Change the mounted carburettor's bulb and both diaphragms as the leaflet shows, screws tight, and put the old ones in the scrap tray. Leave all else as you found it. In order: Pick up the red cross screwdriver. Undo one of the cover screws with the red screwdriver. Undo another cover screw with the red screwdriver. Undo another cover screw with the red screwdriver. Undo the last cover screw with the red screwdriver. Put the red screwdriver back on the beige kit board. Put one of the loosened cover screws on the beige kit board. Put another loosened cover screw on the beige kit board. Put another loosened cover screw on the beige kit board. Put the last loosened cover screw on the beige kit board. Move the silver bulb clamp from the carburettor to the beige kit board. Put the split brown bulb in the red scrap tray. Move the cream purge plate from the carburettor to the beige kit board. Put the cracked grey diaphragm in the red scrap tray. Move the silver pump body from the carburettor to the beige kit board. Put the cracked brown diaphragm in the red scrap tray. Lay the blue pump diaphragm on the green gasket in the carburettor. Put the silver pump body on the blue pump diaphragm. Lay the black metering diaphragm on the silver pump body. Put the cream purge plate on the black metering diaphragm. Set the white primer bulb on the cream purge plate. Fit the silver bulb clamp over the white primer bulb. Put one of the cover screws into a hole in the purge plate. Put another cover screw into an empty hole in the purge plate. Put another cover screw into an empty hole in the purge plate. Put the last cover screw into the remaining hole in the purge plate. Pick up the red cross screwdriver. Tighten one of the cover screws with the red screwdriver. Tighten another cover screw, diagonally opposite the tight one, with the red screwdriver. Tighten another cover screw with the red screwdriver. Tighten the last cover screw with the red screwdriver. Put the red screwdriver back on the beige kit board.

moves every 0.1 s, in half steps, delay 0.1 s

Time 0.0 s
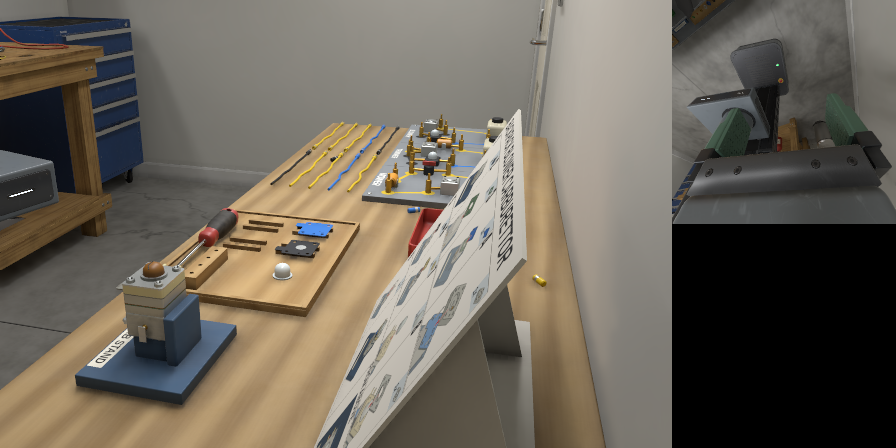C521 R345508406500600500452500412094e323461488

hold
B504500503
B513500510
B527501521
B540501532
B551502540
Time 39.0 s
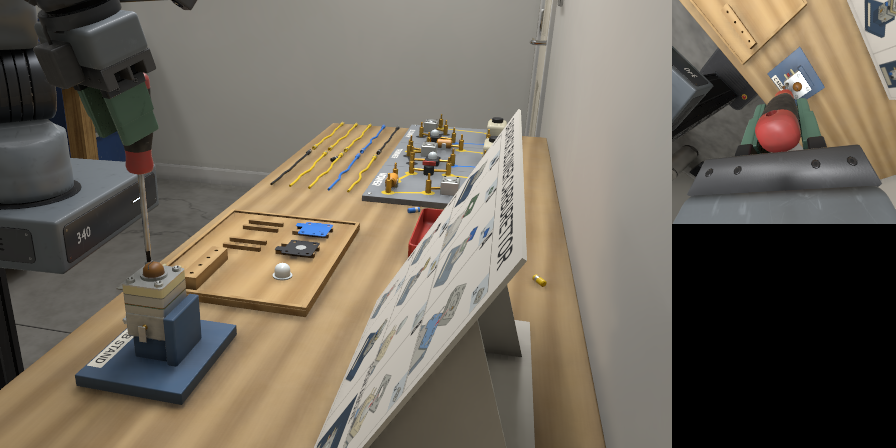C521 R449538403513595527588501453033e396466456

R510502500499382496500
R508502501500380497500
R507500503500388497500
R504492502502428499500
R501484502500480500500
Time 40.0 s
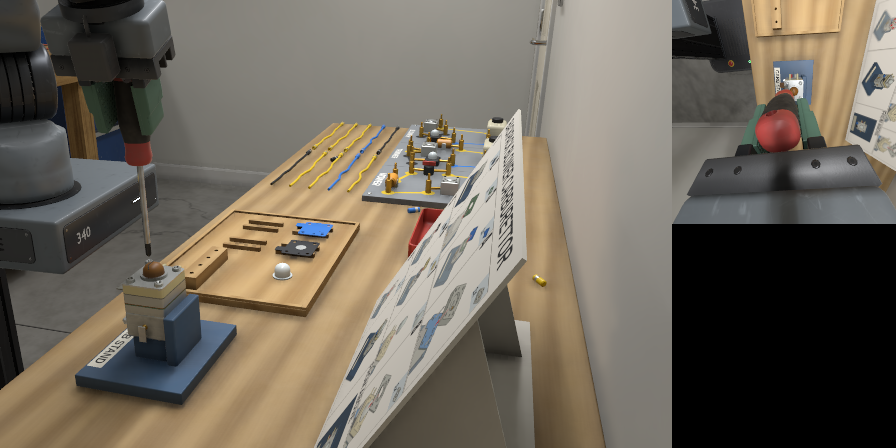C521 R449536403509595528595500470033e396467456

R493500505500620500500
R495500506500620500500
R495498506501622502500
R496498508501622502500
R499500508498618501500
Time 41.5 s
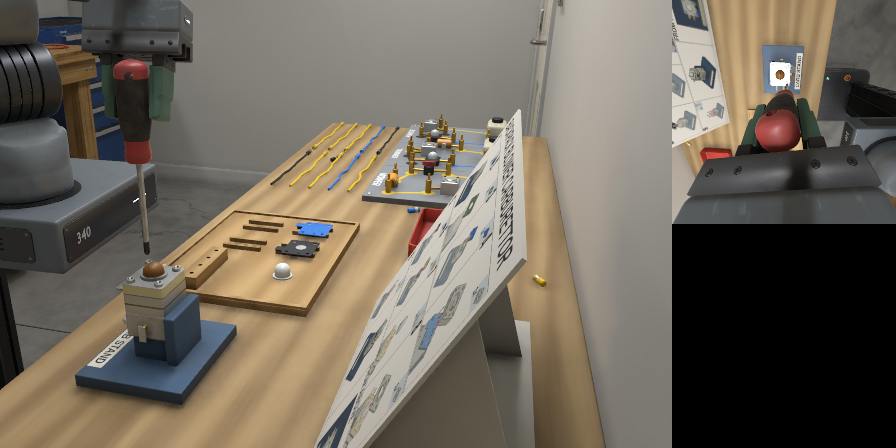C521 R450535407493595471403500524033e390462472

R507500495500622500500
R505500494500624500500
R505500494500618500500
R504502495499586498500
R500506497497550500500
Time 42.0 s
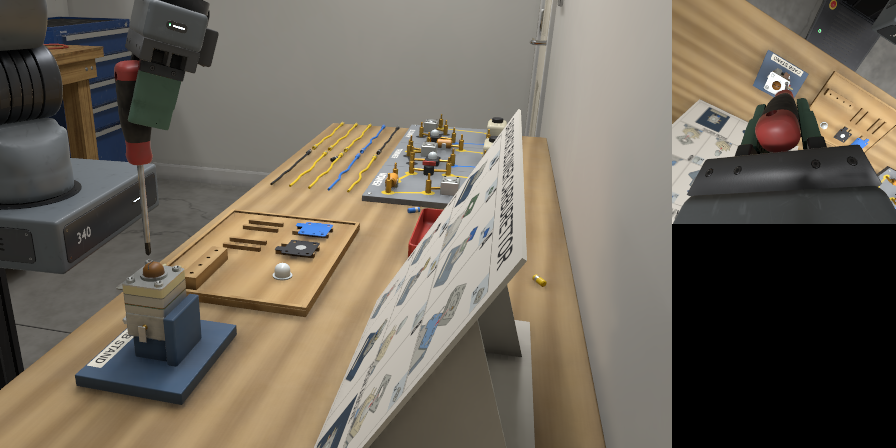C521 R451536406472596491469500595033e402466462

R498510501498520501500
R500514500500500500500
R501510502502472499500
R498504504500452500500
R498502504500462500500
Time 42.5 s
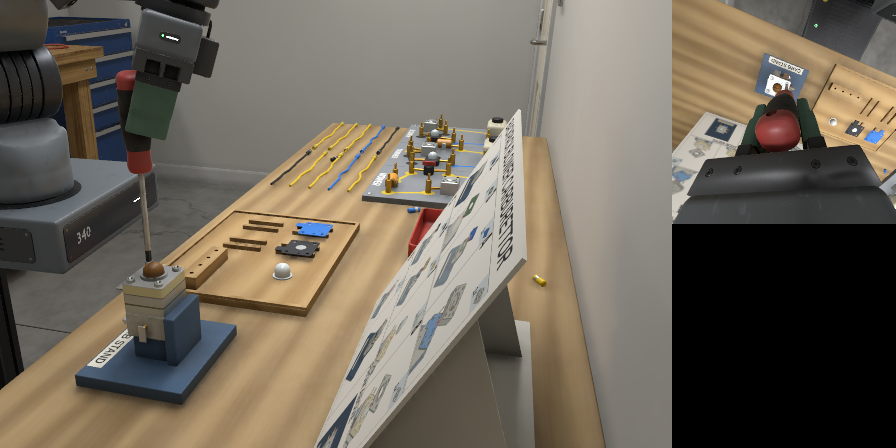C521 R451538406473595488461501592033e401466463

hold
hold
hold
R496502505500452500500
R493502507500404500500
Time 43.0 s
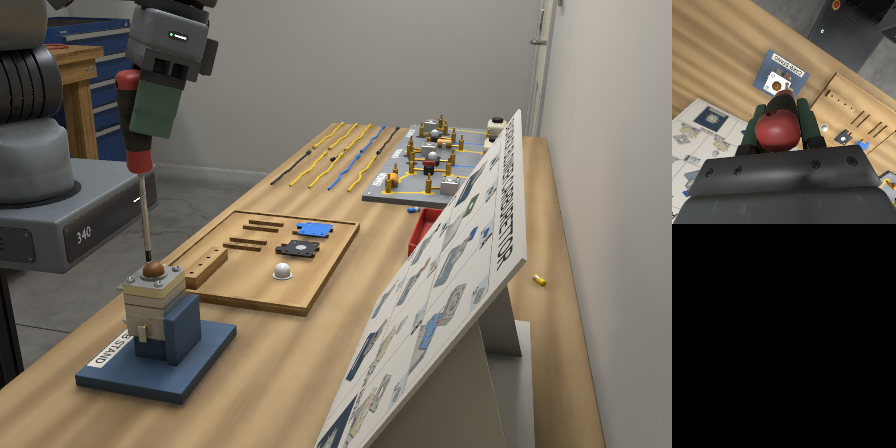C521 R451538406476595483444501583032e399465465

R490504507502384499500
R491504504503384500500
R491504501502384503500
R490504500502384503500
R490504497502390503500
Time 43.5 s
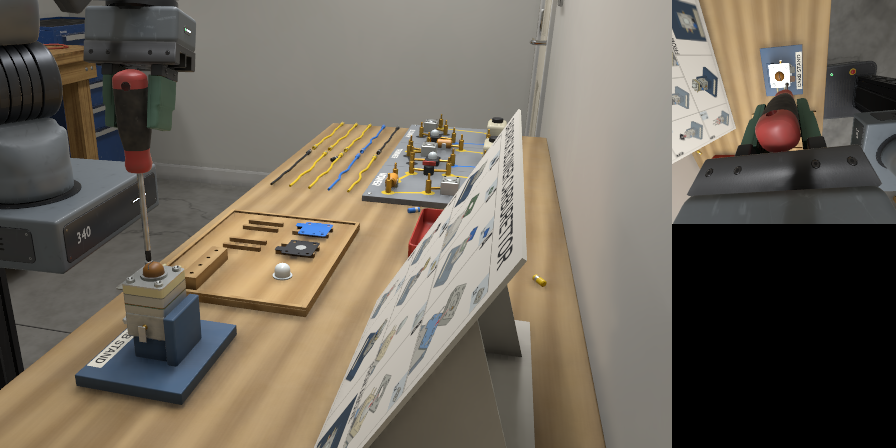C521 R449538407504595470400502492032e386461474

R491504494502396503500
R493504493500400503500
R493504493500402503500
R494504492500400503500
R498504490500398503500
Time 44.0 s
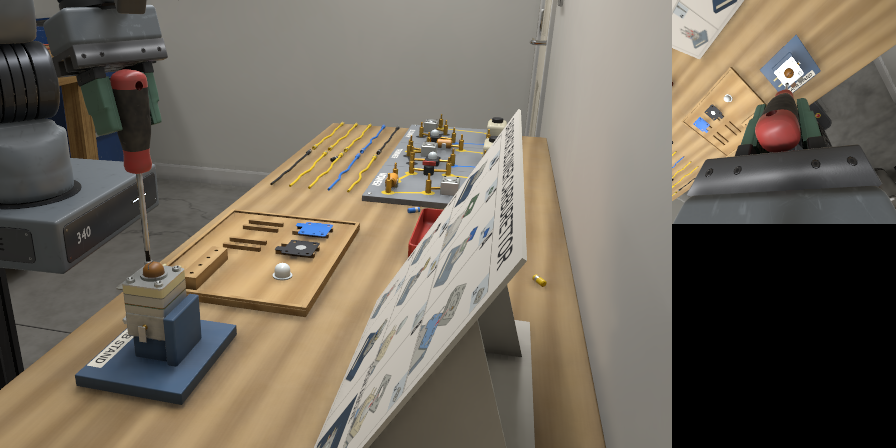C521 R447538406526595485446501416032e383461475

R499504488500394503500
R502504489500390503500
R503504490498384501500
R504502492498384501500
R504502495498394501500
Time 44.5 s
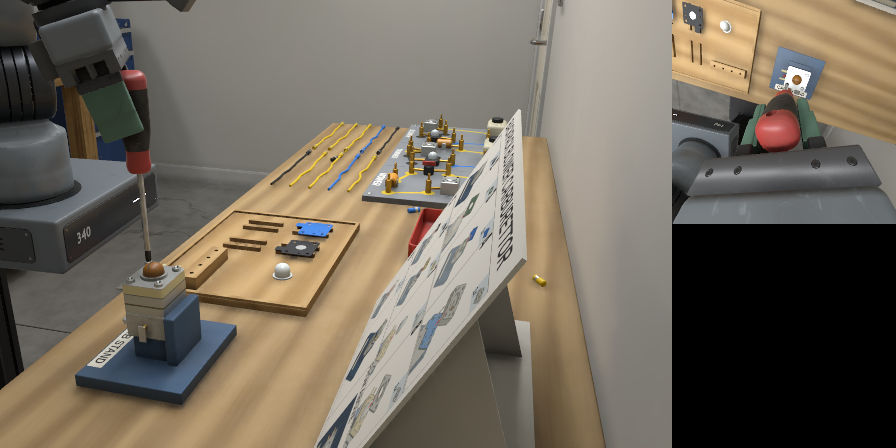C521 R447538404527595513542501409032e390463464

R503502498500434500500
R502502499500476500500
hold
R500502500
R500500500
R500492500
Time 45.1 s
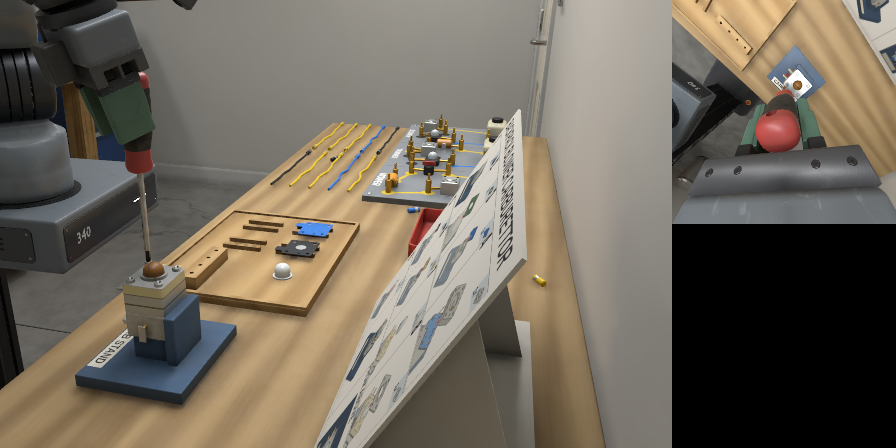C521 R448538404522595520567500426032e392464461

R500482500500512500500
R500476503498552501500
R497478507500592500500
R497484510500612500500
R497490507500614500500
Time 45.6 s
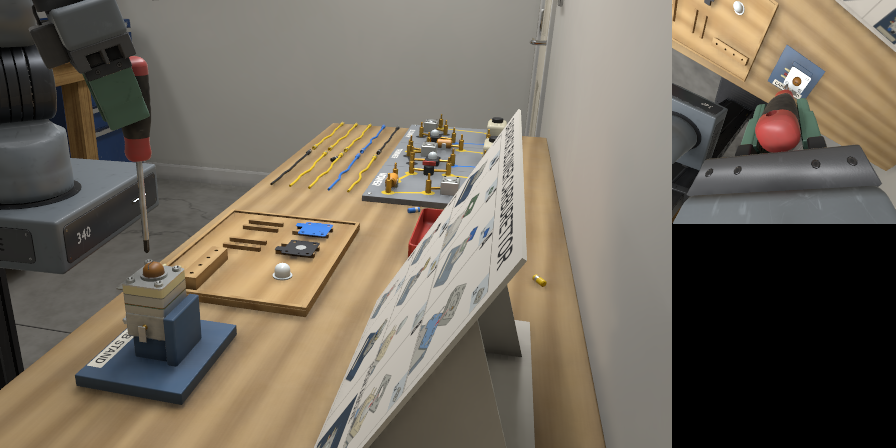C521 R447533405528596508528500404032e387462469

R502494503500610500500
R507496500500610500500
R509496496500606500500
R513498494500606500500
R513498491500606500500
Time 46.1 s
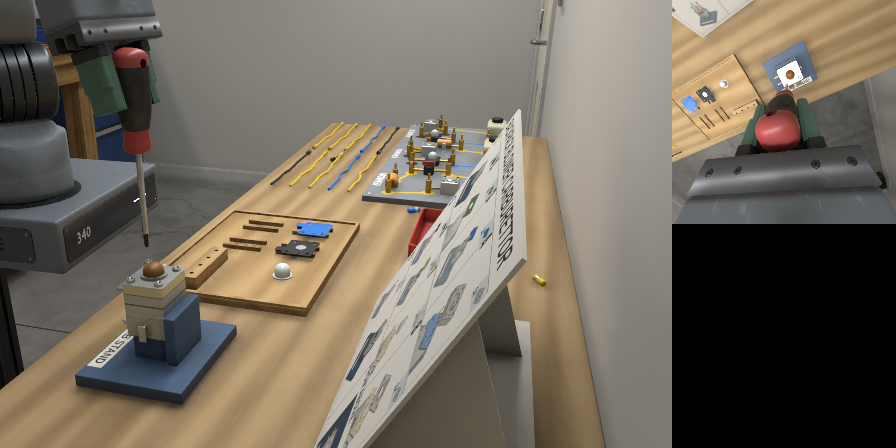C521 R448532405522596481435500424032e384461475

R515500487500608500500
R517500483499610498500
R519500479499614498500
R518500477499616498500
R518500477499614498500
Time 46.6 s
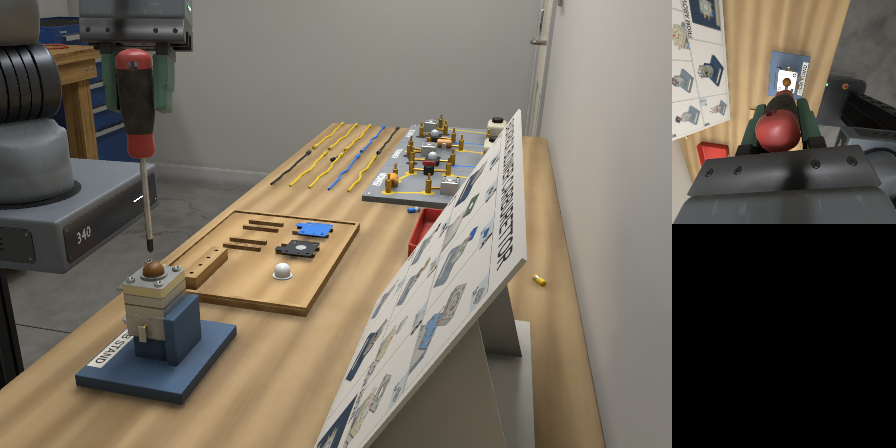C521 R453532401496596471401500513032e394463467

R517500478499614498500
R512502479500614500500
R509504481500614500500
R507504483500614500500
R505504487499614498500
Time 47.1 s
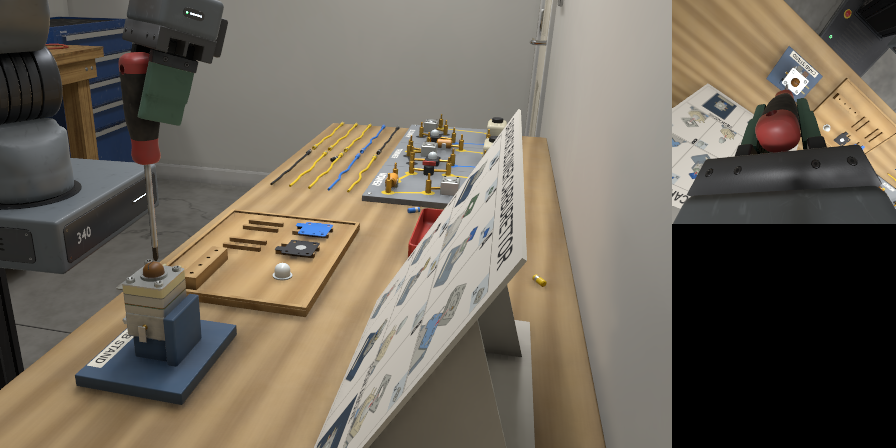C521 R456532395473596488461500592032e408471454

R502504489498612501500
R498510494498598501500
R498518497500574500500
R499516498500544500500
R499508498500518500500
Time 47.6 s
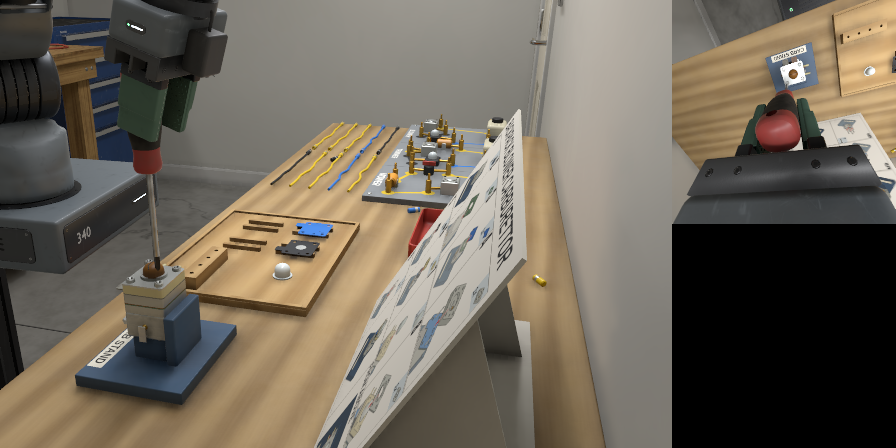C521 R457535393473596512542500591032e411476447

hold
hold
R500504500500500500500
R500508500
R500512500
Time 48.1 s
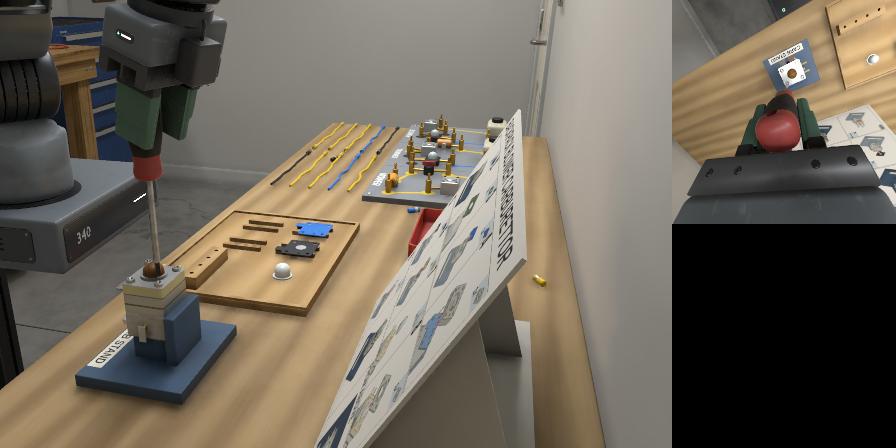C521 R457537393474596513546500589032e411476446

R500514500500496500500
R501510502500480500500
R502504503500460500500
R502502503500448500500
R501502504500450500500
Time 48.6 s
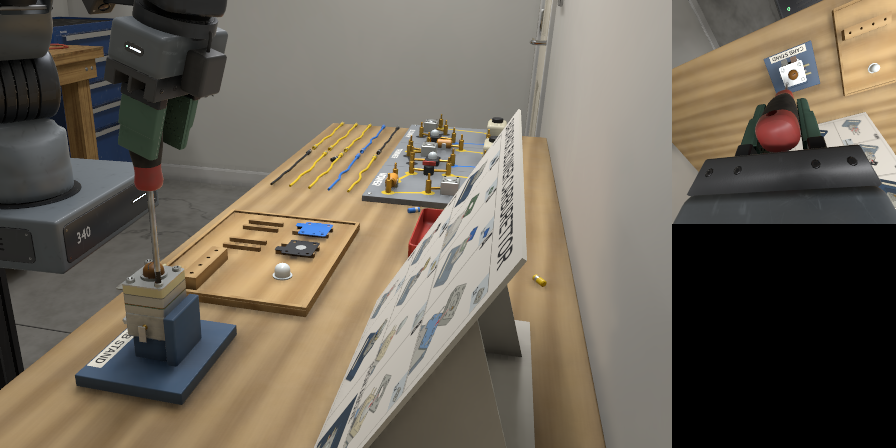C521 R457538394471596508528501596032e412475448

R501502502500468500500
hold
hold
hold
R499502506500452500500
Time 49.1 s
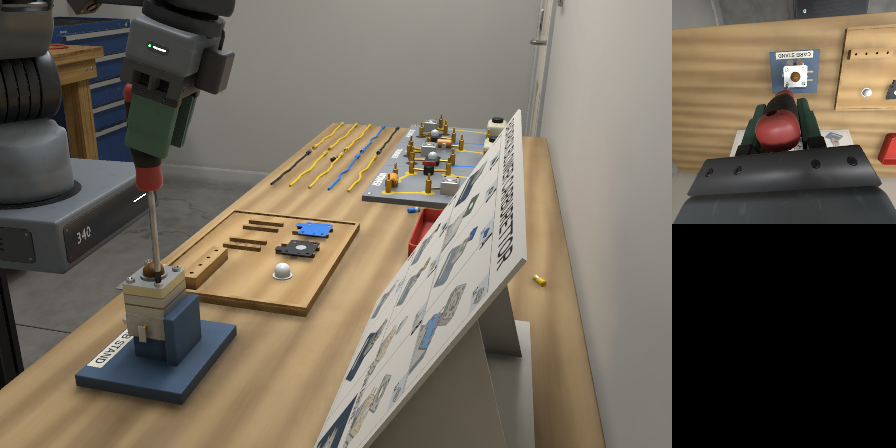C521 R457538394470595502510501600032e411475450

R498502511500402500500
R495502513500380500500
R494502509503380500500
R492502506504380502500
R491504504504380502500
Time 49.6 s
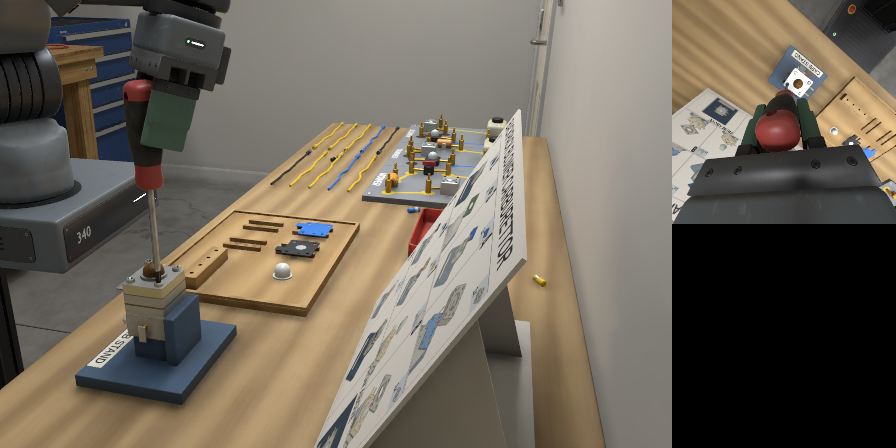C521 R456538396480595477429502571032e402467461

R490504502504380502500
R490504500502382503500
R490504497502386503500
R491504494501392504500
R493504493501396504500
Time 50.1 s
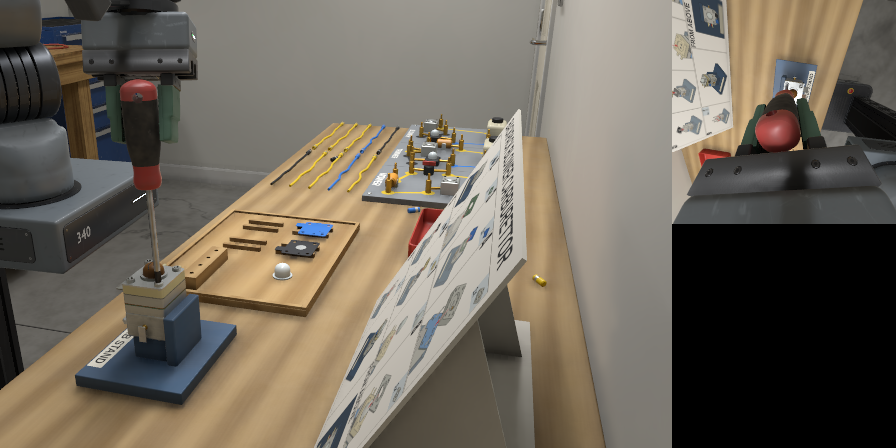C521 R454538396511595471404502472032e392463467

R493504493501400504500
R494504492500400503500
R496504491498400504500
R498504490498396504500
R501504487498390504500
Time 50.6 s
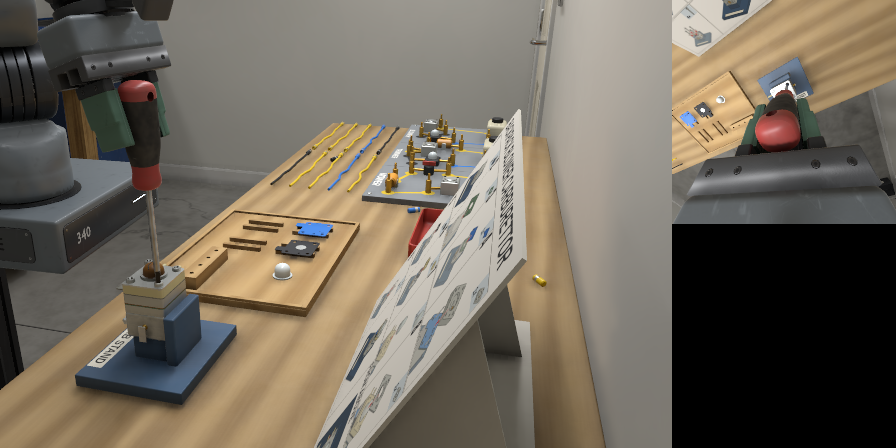C521 R452538395529595490465501406032e391463463

R504504488497382502500
R505504489497380502500
R506504488497380500500
R509504491497380500500
R510504493499380498500
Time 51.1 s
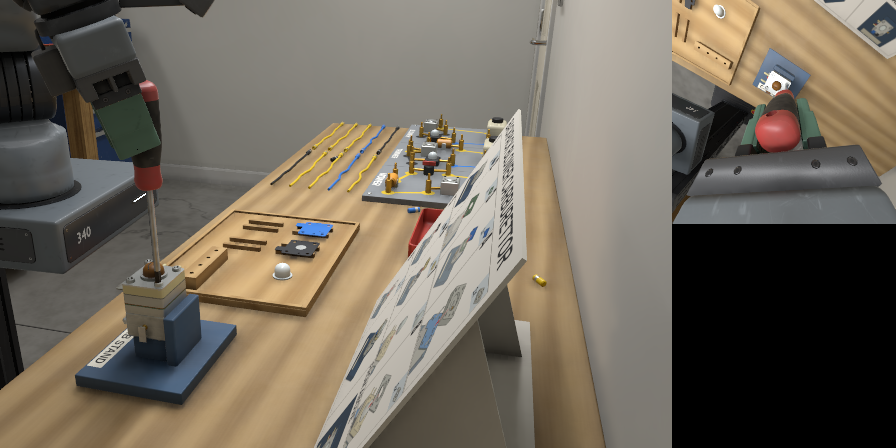C521 R453538392522595520565501424032e399470450

R512504496499378498500
R513504498499378498500
R510502500499378498500
R507502503500388497500
R504492502500430497500
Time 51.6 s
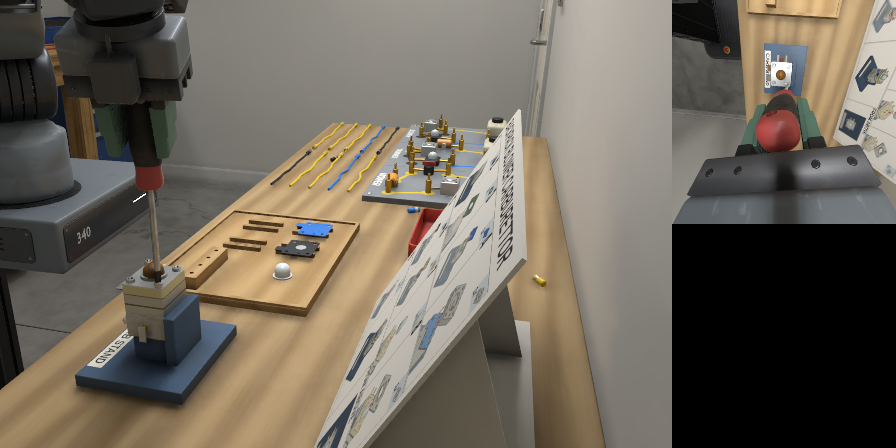C521 R455538392492596529597501522032e408477443

R501484502502480499500
R497484500502544499500
R492492499500592500500
R490498500500616500500
R491498501500622500500
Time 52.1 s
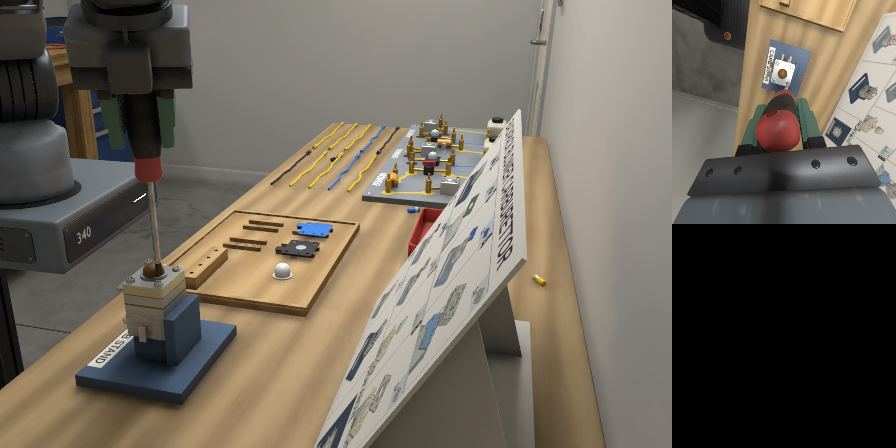C521 R455536392500596530600500500032e404474445

R492498503500622500500
R493498505500620500500
R495500506500620500500
R496500508501620502500
R497498510501620502500
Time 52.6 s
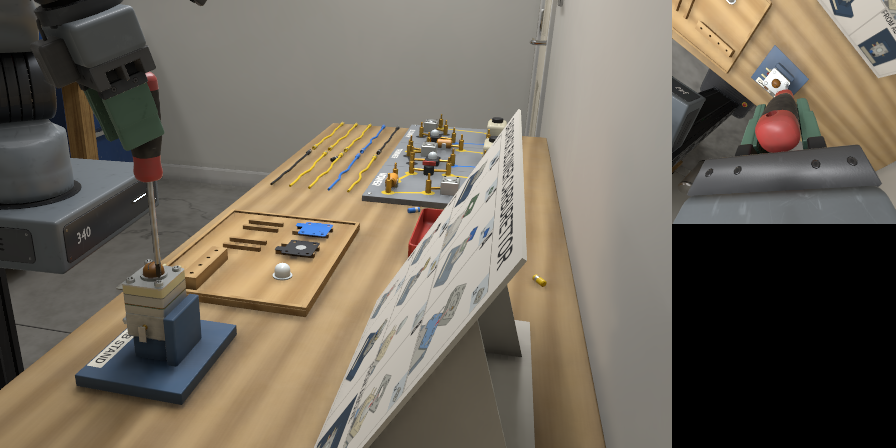C521 R453536393527595513544500410032e394466456

R500498510500620500500
R501498509500616500500
R503500508500610500500
R505500507500606500500
R506500505500606500500
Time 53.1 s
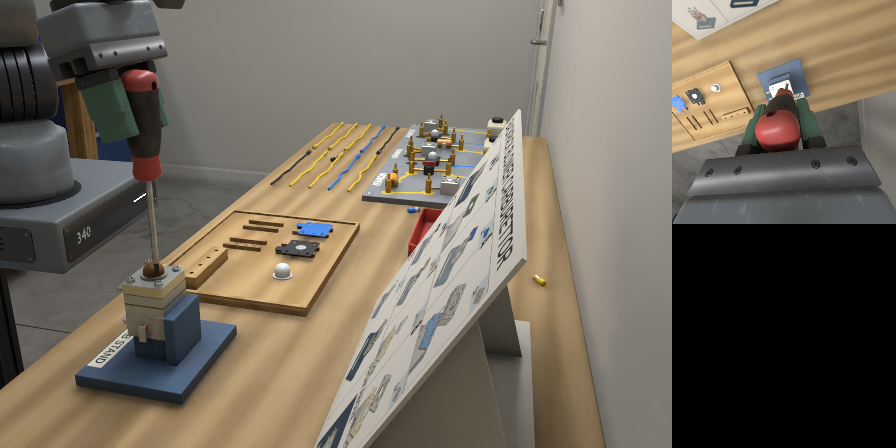C521 R453536395525595483445500416032e390462467

R505498504500606500500
R507500503500606500500
R508500501499606498500
R509500499499614498500
R509500499500620500500
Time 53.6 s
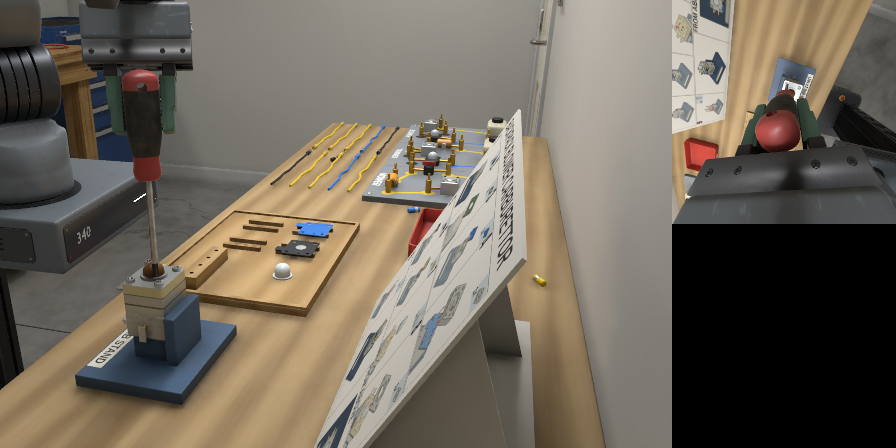C521 R455536396501595470400500497032e396464465

R508500497500622500500
R507500495499622498500
R505500494499622498500
R504500492500614500500
R504502495500584500500
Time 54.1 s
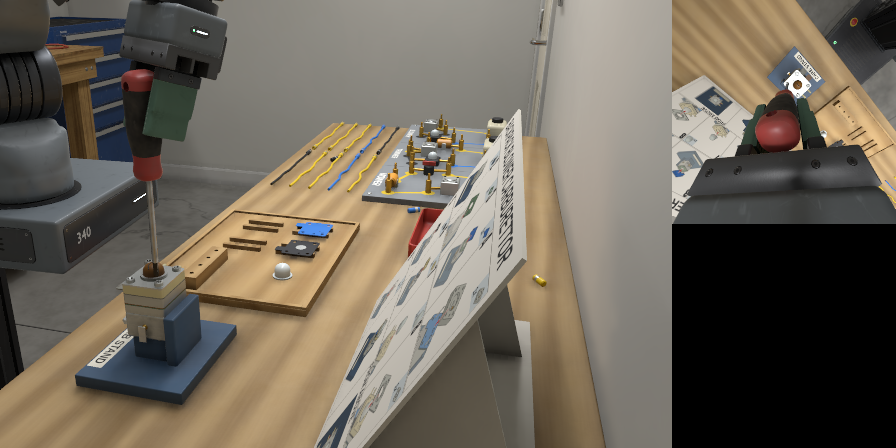C521 R457536395474596485451500587032e408471455

R502506499500548500500
R498512501
R498514501499496498500
R498510501500470500500
R500504503500452500500
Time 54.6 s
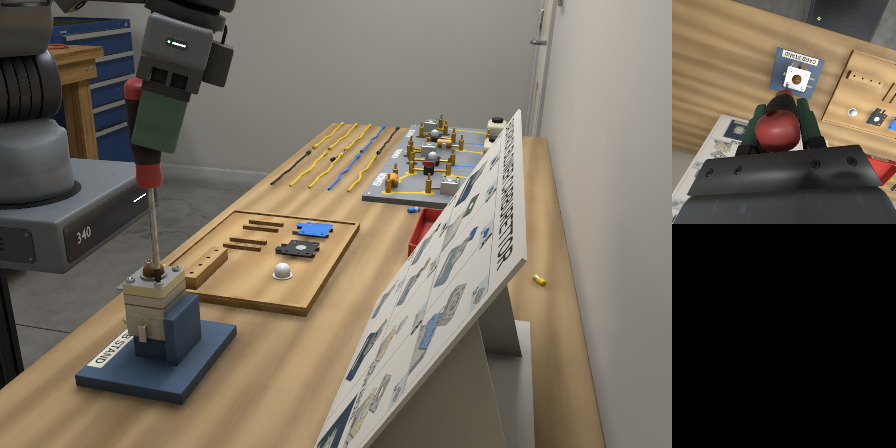C521 R457538395472596492476501597033e409472454

R500502503501464502500
hold
hold
R500502500500500500500
hold
hold
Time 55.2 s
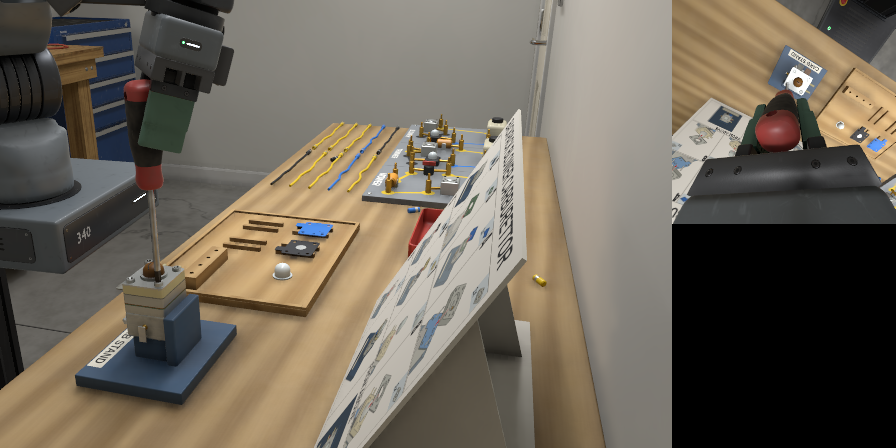C521 R457538395474596487457501590032e408470455

R496502505500452500500
R491502509502406499500
R489502508502384499500
R491502504501382502500
R491502501502382503500
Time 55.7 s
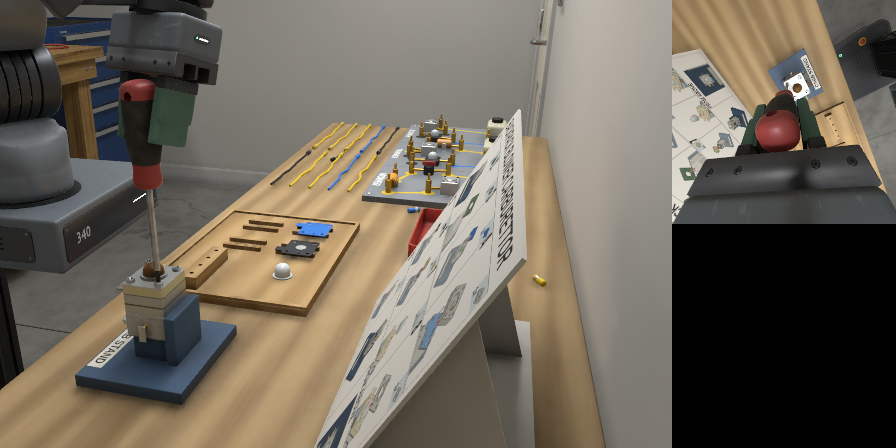C521 R455538396492595471407502535032e398465463

R490502500502384503500
R490502497502388503500
R492502496500394503500
R494502495500396503500
R494502492500398503500
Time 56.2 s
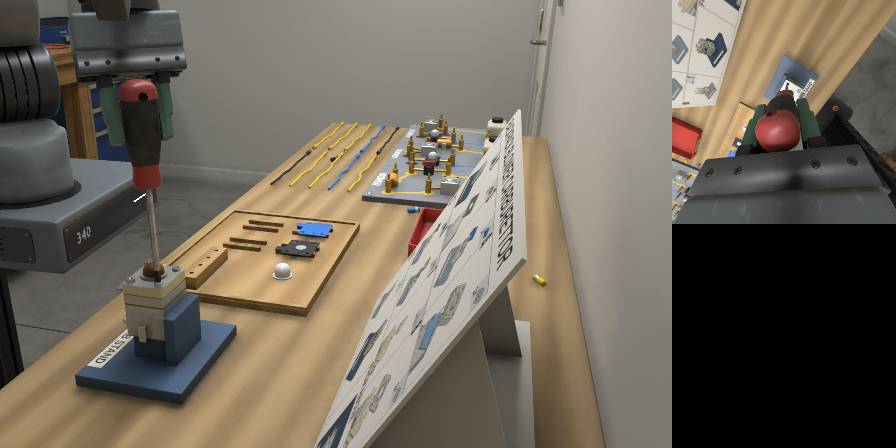C521 R453538396520595477420502441032e391462467

R496502491500398503500
R498502490498394504500
R499502491497394502500
R500502490497386502500
R504502488498382501500
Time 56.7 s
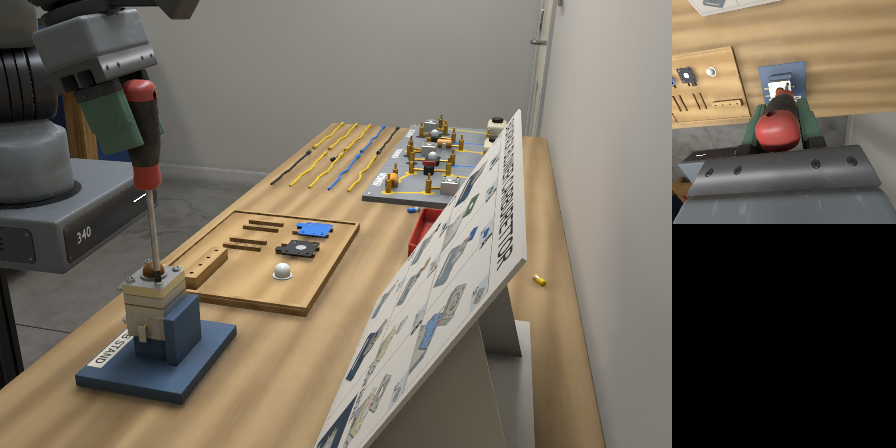C521 R453538394530595502503501400032e393465460

R506502488498382501500
R509502491497382500500
R508502494496382498500
R509502496496380498500
R510502498498380497500
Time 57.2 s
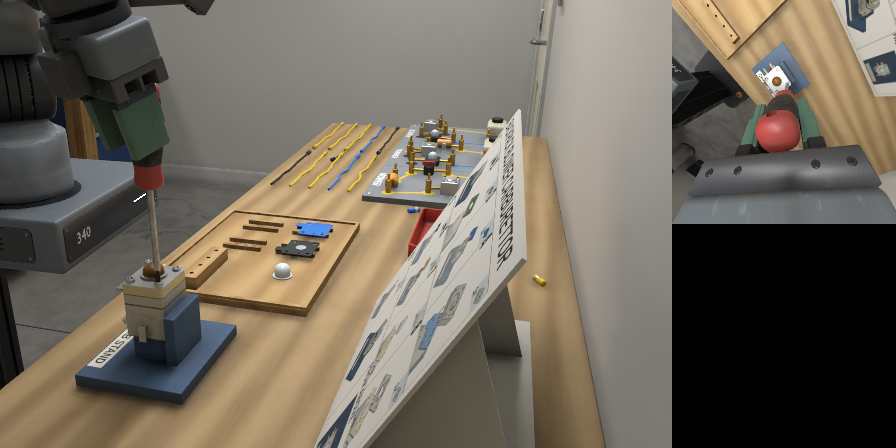C521 R454538392512596527589501455032e401472447

R512502499499382498500
R508502501500382497500
R506500501500398497500
R501490502500440497500
R500484500499492498500
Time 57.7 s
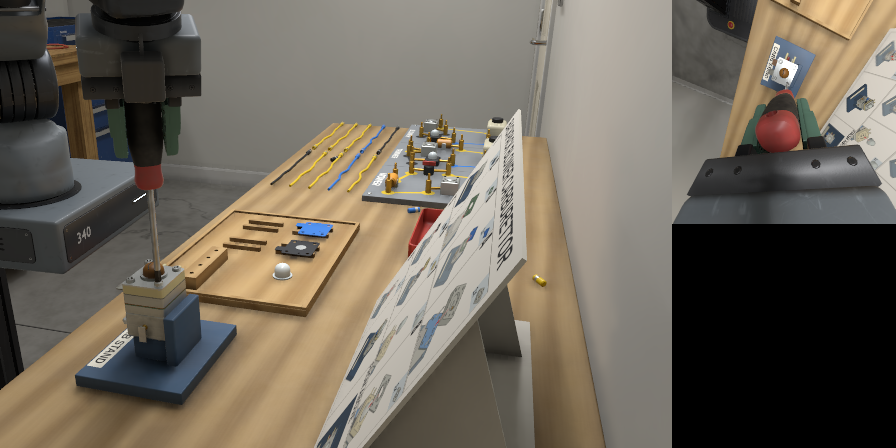C521 R456538392487596527591501542032e409477443

R496486501499556498500
R493494500500600500500
R490498500500618500500
R491498501500620500500
R493498505500622500500
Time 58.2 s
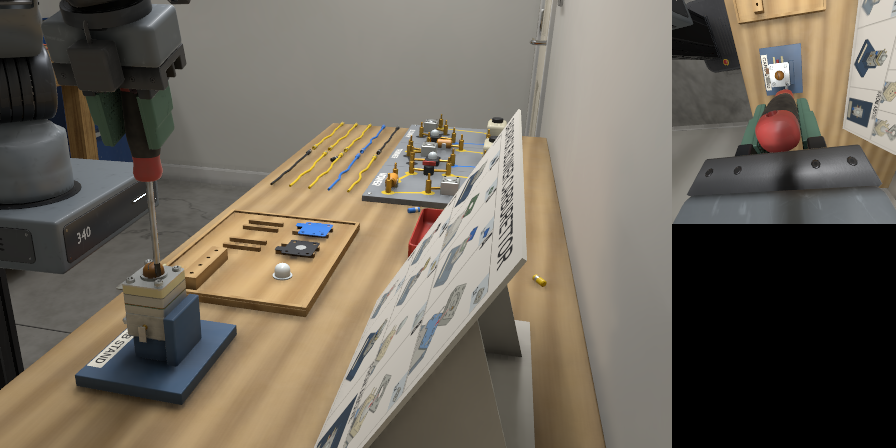C521 R454536392511596527593500463032e401472447

R495498506500620500500
R495498506500620500500
R496498508500620500500
R497500510503620500500
R500500510503618500500
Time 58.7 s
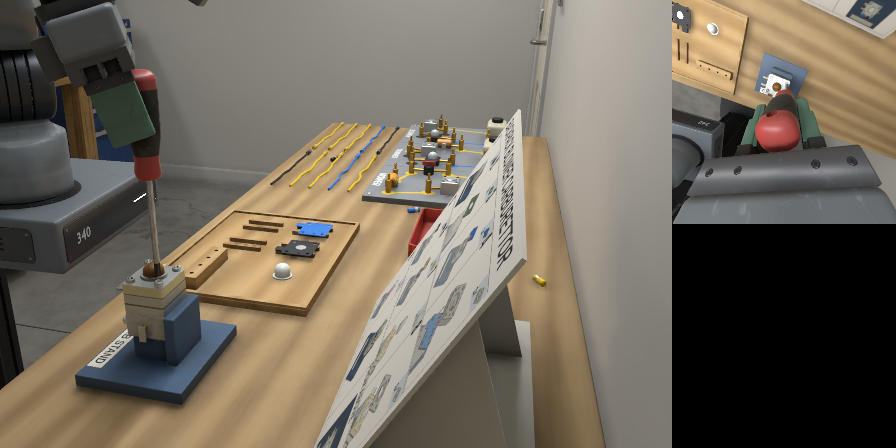C521 R453536394530595503509500400032e393464460

R503500508500614500500
R503498508500608500500
R505498507500606500500
R505498504500606500500
R507500503500606500500
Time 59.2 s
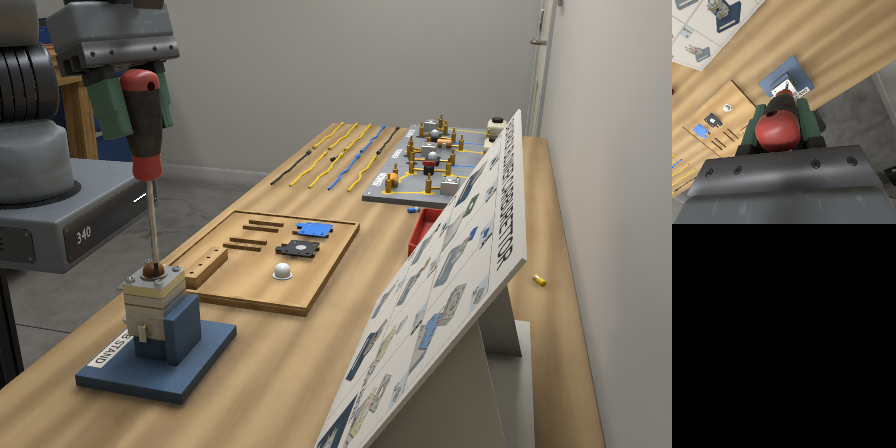C521 R454536396519595477422500438032e390462467

R507500503500606500500
R508500501500610500500
R508500501500616500500
R508500497499620498500
R507500495499622498500
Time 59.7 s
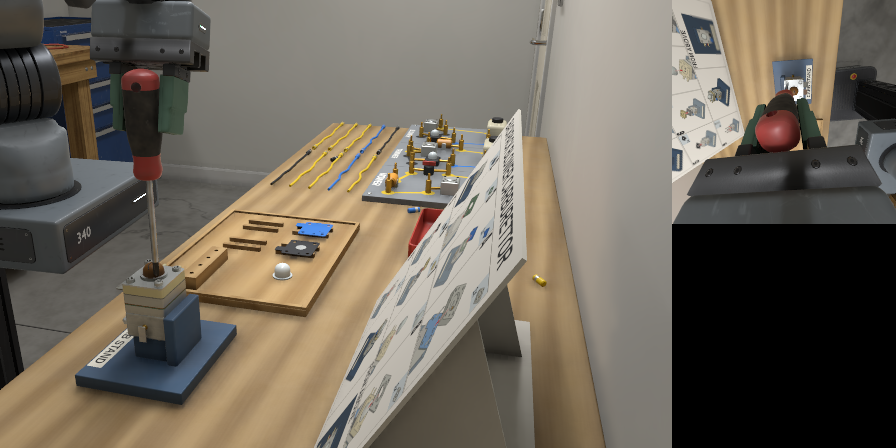C521 R456536396491596472406500533032e399465463

R507500495499622498500
R505500494500622500500
R505502494500610500500
R504504495500578500500
R502506499500542500500
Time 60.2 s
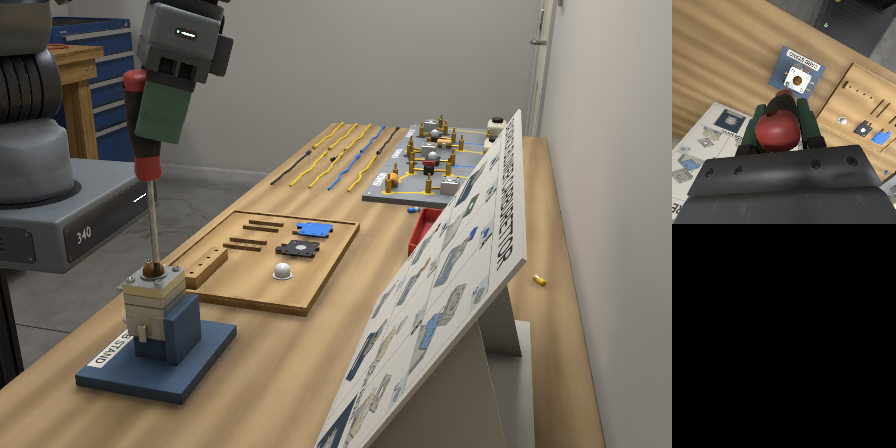C521 R457536395472596492474500597032e409472454

R498512501
R498514501500490500500
R498508501500462500500
R500502503500452500500
R500502503500468500500
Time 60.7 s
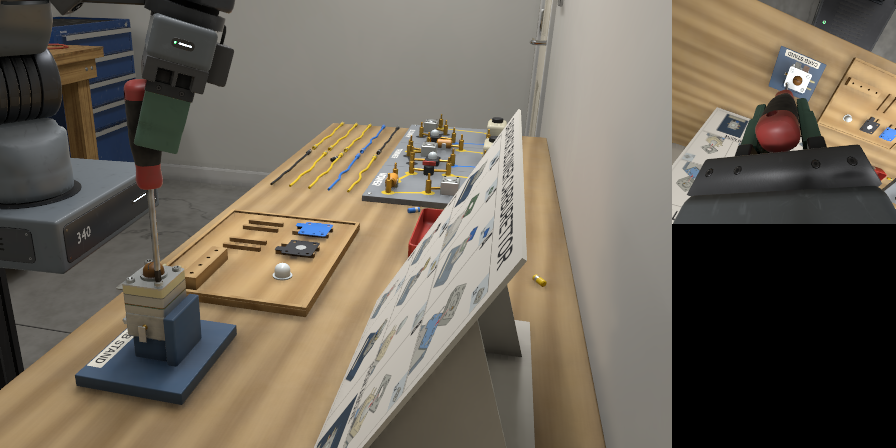C521 R457538395473596488461501592032e408471455

R500502500
hold
hold
R496502505500454500500
R493502507500406500500
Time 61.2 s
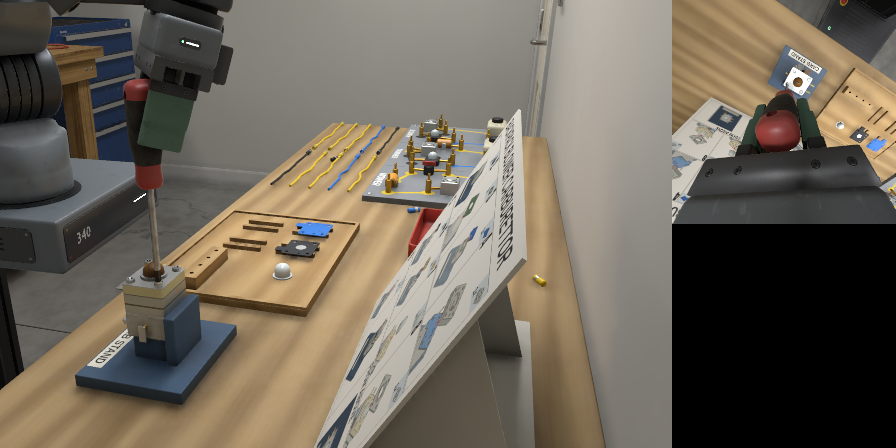C521 R457538395476596484446501584032e406469457

R491502509500384500500
R491502504501382502500
R490502500502382503500
R490502500502384503500
R490502497502390503500
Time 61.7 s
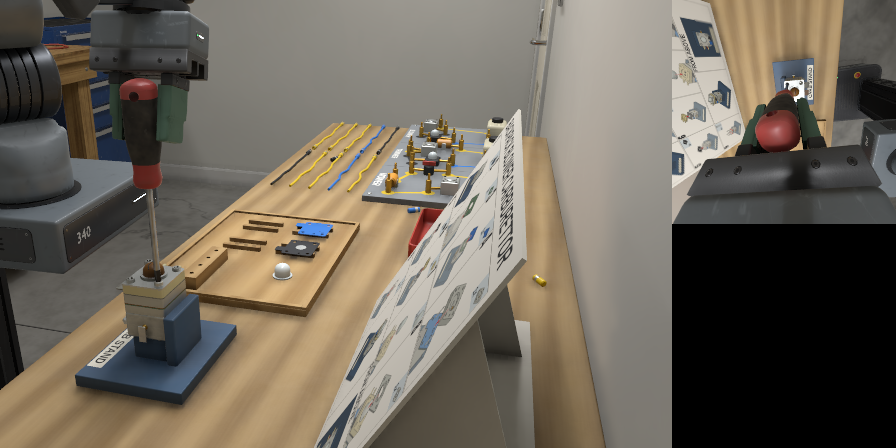C521 R454538396504595470400502494032e394463466

R492502496501396504500
R493502493500396503500
R493502493500396503500
R494502492500398503500
R498502490498396504500
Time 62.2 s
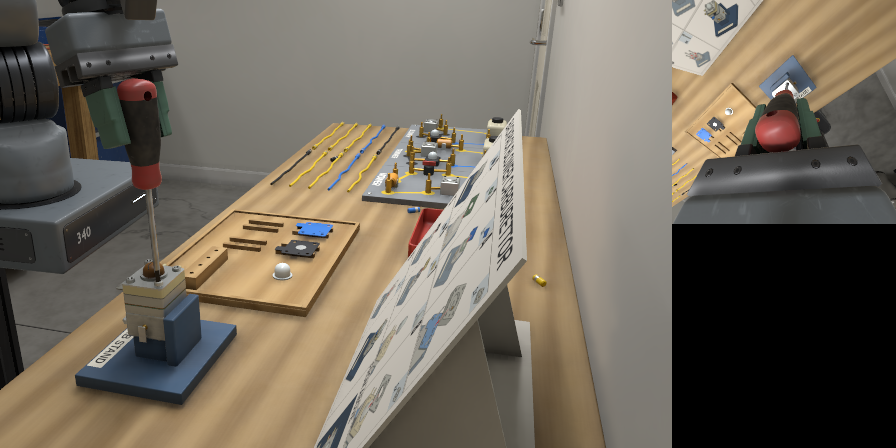C521 R453538395527595485446502416032e390463466

R500502490498392504500
R502502489497386502500
R502502489497384502500
R505502489497382500500
R508502490497382500500
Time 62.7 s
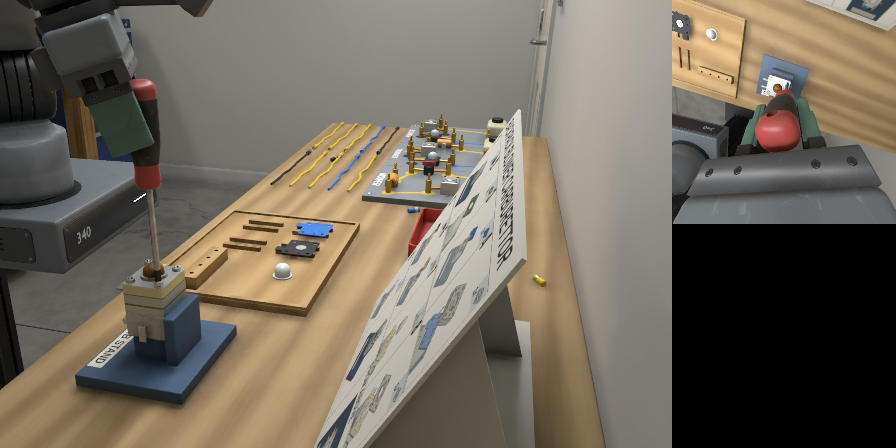C521 R453538393526595515544502410032e396467454

R510502493497382500500
R511502495496380498500
R510502498498380497500
R510502500498382497500
R508502501499384498500
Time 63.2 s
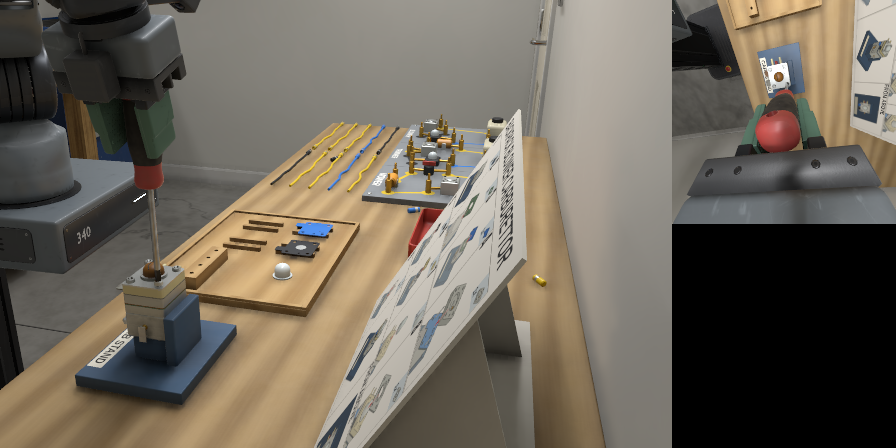C521 R455538392500596530600501496032e405475444

R507500503500396497500
R503490500502438499500
R500484500500494497500
R496486501499556498500
R492494499500600500500
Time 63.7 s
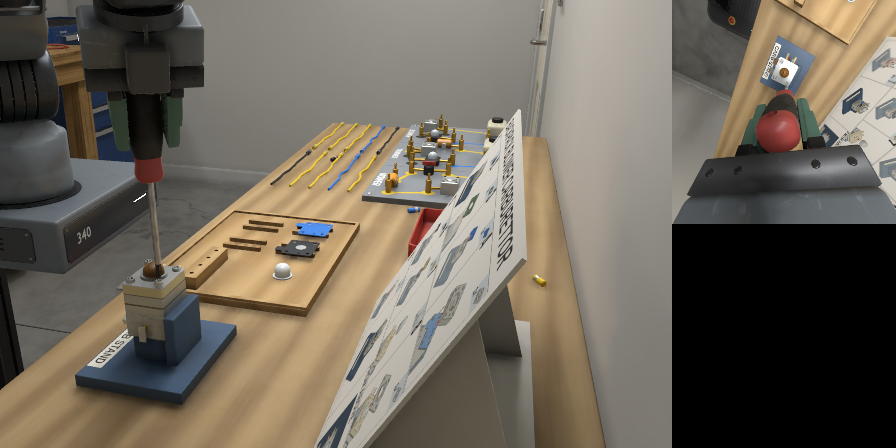C521 R455536392492596528596500526032e407476444

R490498500501618502500
R491498501500622500500
R493498505500622500500
R493498507500620500500
R495500506500620500500
